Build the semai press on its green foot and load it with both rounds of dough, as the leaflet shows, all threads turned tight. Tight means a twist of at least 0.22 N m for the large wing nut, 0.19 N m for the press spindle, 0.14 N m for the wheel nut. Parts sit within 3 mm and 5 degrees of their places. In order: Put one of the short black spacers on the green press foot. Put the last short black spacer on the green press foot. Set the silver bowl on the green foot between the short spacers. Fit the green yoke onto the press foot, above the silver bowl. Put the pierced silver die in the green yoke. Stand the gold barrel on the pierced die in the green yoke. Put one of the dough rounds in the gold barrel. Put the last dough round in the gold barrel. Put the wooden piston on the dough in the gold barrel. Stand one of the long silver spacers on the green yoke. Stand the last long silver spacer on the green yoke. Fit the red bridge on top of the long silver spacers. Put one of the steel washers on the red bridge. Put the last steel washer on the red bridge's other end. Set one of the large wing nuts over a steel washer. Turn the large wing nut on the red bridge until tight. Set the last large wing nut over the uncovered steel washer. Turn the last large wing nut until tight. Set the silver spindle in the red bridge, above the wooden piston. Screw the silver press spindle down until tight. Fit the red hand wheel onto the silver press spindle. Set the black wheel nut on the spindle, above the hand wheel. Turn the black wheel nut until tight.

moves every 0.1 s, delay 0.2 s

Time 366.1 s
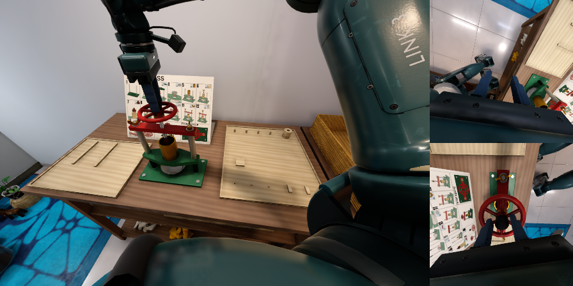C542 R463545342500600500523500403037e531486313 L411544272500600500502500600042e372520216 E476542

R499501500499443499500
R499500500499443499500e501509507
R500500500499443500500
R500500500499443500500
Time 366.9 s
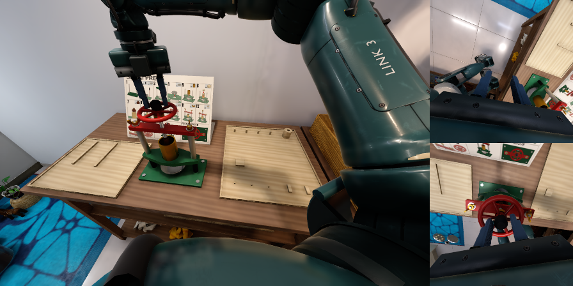C542 R462545342500600500597500525037e534495321 L411544272500600500502500600042e372520216 E476542

R500500500499443499500
R500500499500443499500
R500500499499443500500
R500500500499443500500
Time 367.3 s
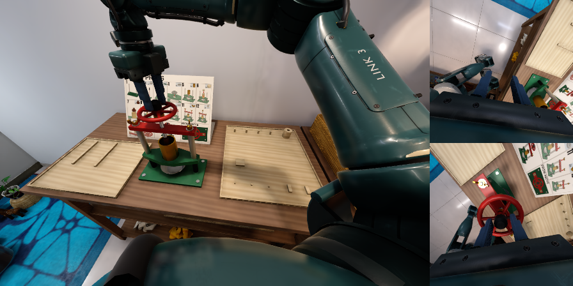C542 R462545342500600500546500589037e534499324 L411544272500600500502500600042e372520216 E476542

R500500500499443500500
R500500500499443500500e500506503
R500501500500443499500
R500500500500443500500
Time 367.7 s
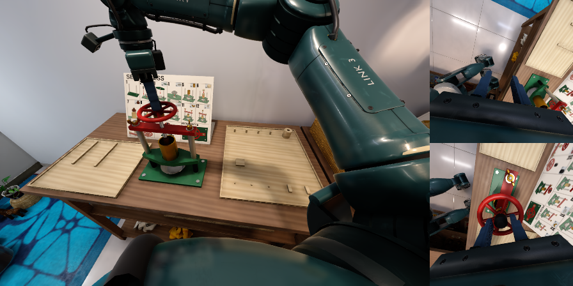C542 R462545342500600500454500589037e534503326 L411544272500600500502500600042e372520216 E476542

R500500500499443500500
R500500500499443499500
R500500500500447499463
R500500500500467500500
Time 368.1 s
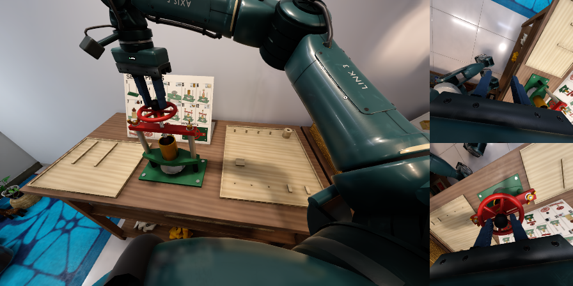C542 R462545342500600500406500534037e534506328 L411544272500600500502500600042e372520216 E476542

R500500500499488500500
hold
hold
hold
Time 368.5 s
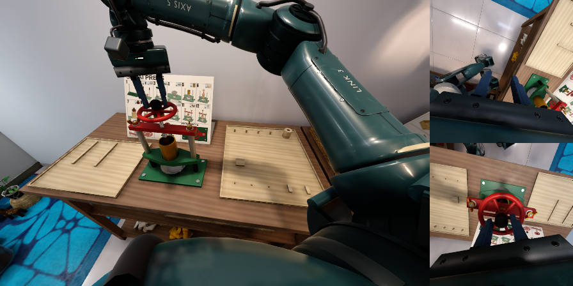C542 R462545342500600500404500473037e534508329 L411544272500600500502500600042e372520216 E476542

hold
hold
R500500500501504500500
R500501500501523500500e502494498
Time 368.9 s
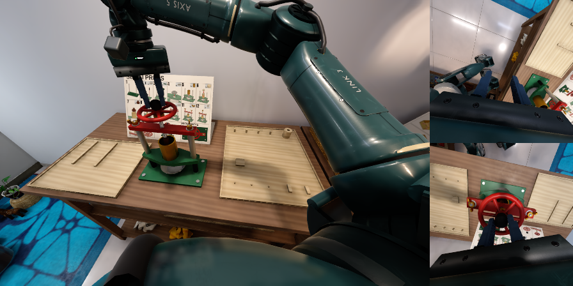C542 R462545342500600499404500474027e533508329 L411544272500600500502500600042e372520216 E476542

R500501500501545500500
R500501500501555500500
R500501500501557501500
R499501500501557501500
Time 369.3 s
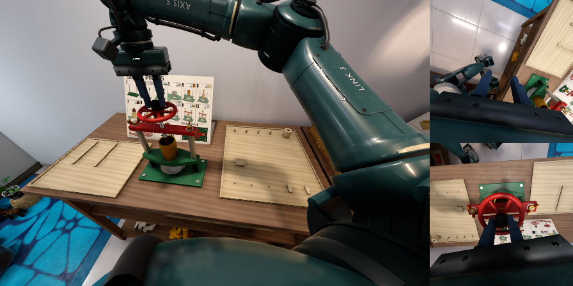C542 R462545342500600500400500507027e534507328 L411544272500600500502500600042e372520216 E476542

R499501500501557501500e501490495
R499501500501557501500
R499501500501557500500
R499501501502557500500
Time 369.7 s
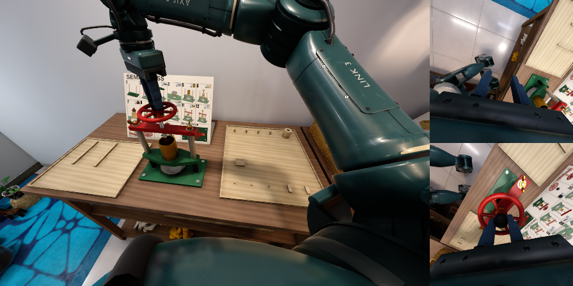C542 R462545342500600499439501580027e534503327 L411544272500600500502500600042e372520216 E476542

R499501501502557500500
R499501501502557500500e501488493
R499501501502557500500
R499501502503557500500
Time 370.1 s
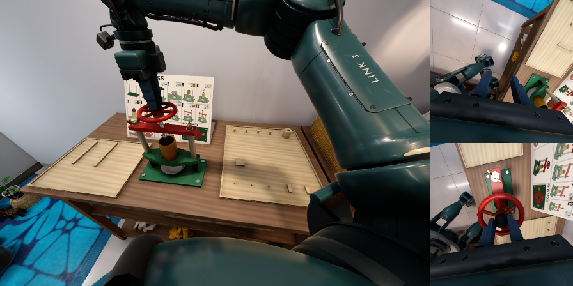C542 R462545342500600498519501598027e534500325 L411544272500600500502500600042e372520216 E476542

R499501502502557499500
R500501502502557499500
R500501502502558499500
R500500502502557499500e496487489
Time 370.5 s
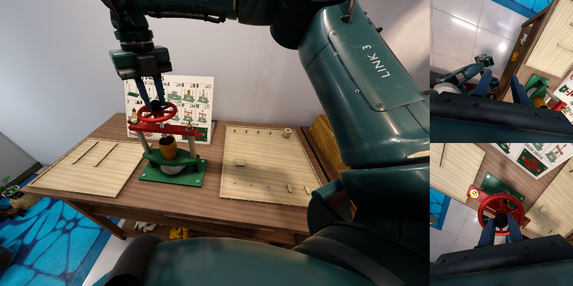C542 R462545341499600499586501551027e534496322 L411544273500600500502500600042e372520216 E476542

R500500502501557499500
R501500502501557499500
R501500502501558499500
R501500502501558499500
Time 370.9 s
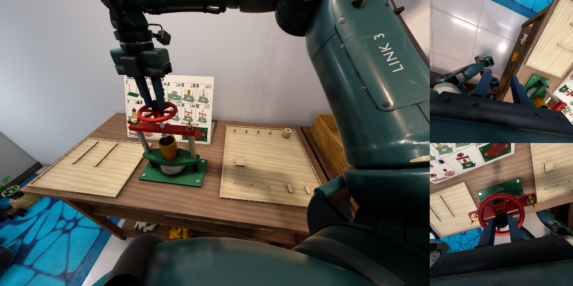C542 R462545341499600499595500469026e534491319 L411544272500600500502500600042e372520216 E476542

R501500502501557499500
R501500502501557499500e493488485
R502500502501553499500
R502500502501534499500
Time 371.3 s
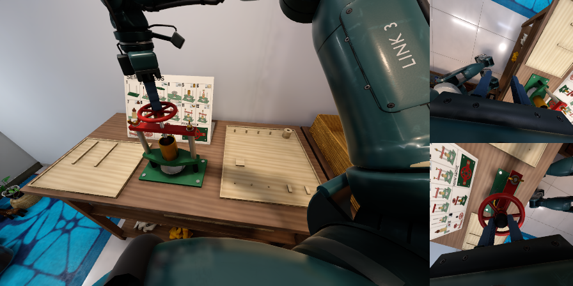C542 R462545341499600499538499408026e532487314 L411544272500600500502500600042e372520216 E476542

R502500502501512499500
hold
hold
R502500502501500499510
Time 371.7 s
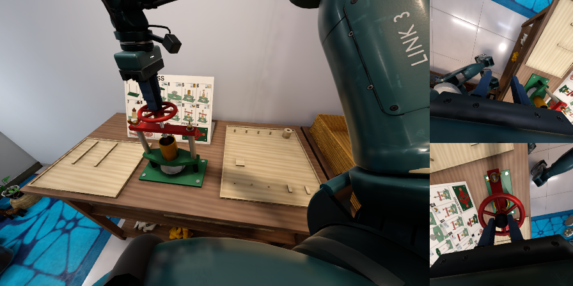C542 R462545341499600499489499401026e530484311 L411544272500600500502500600042e372520216 E476542

hold
R501500501
hold
R500500499500487500500
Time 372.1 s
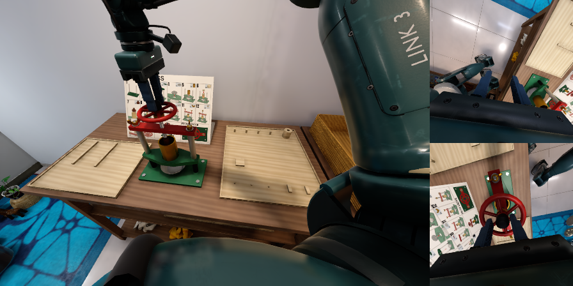C542 R462545342500600499488499401036e530484310 L411544272500600500502500600042e372520216 E476542

R500500500500464500500
R500500500500449500500
R500500500499443500500
R500500500499443499500
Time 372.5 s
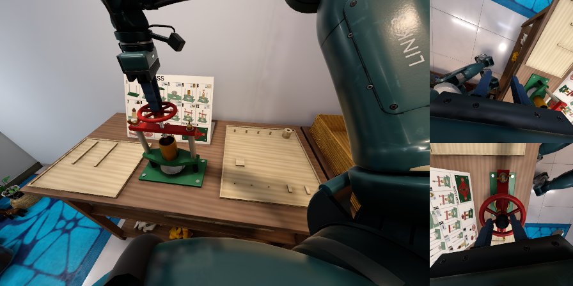C542 R462545342500600500512500401036e531485312 L411544272500600500502500600042e372520216 E476542

R500501500500443500500
R500500500500443500500
R500500500499443499500e501509507
R499500500499444499500
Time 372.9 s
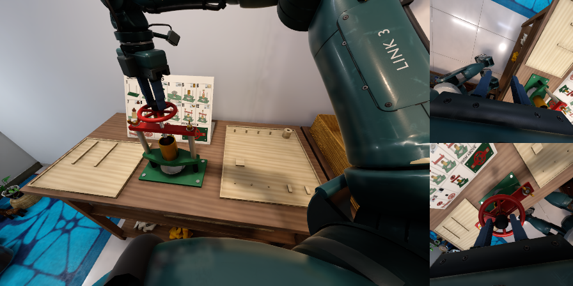C542 R462545342500600500582500443036e533490317 L411544272500600500502500600042e372520216 E476542

R499500500499443500500
R500500500499443500500
R500500500499443500500
R500501500500443500500
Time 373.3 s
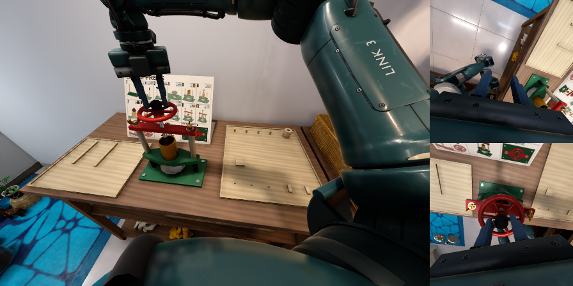C542 R462545342500600500594500534036e534494321 L411544272500600500502500600042e372520216 E476542

R500501500500443500500e501507505
R500500500499443500500
R500500500499444499500
R500500500500443499500
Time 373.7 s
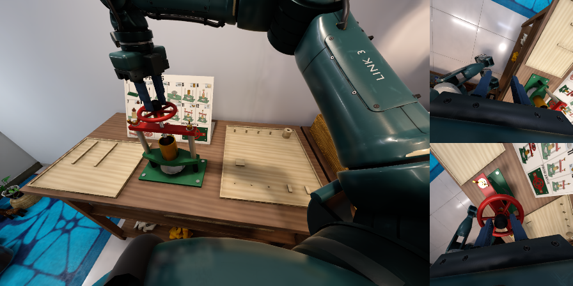C542 R462545342500600500536500593036e535499324 L411544272500600500502500600042e372520216 E476542

R500500500500443500500
R500500500499443500500
R500500500499443499500e499506503
R499500500499442499500
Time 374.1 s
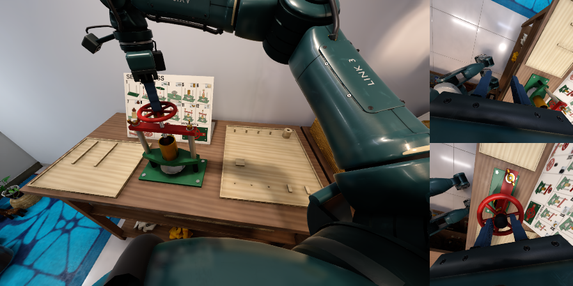C542 R462545342500600500464500593036e535503326 L411544272500600500502500600042e372520216 E476542

R499500499499443500500
R500500500499444500500
R501500500499443500500
R500500500500456500464
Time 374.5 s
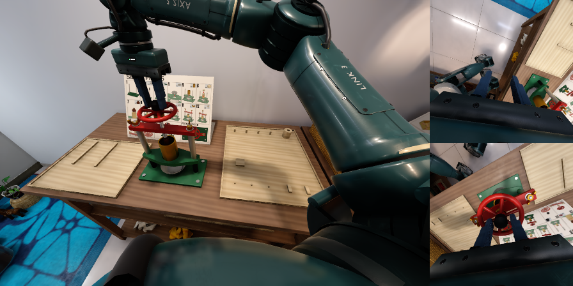C542 R462545342500600500406500534036e534506328 L411544272500600500502500600042e372520216 E476542

R500501500500478500500
hold
hold
R500500500500513499500
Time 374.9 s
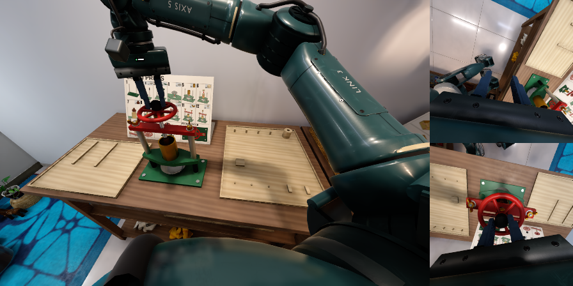C542 R462545342499600500404499474027e534509329 L411544272500600500502500600042e372520216 E476542

R500500500500535500500e501491496
R500500500501551500500
R500500500501556500500
R500500500501557500500
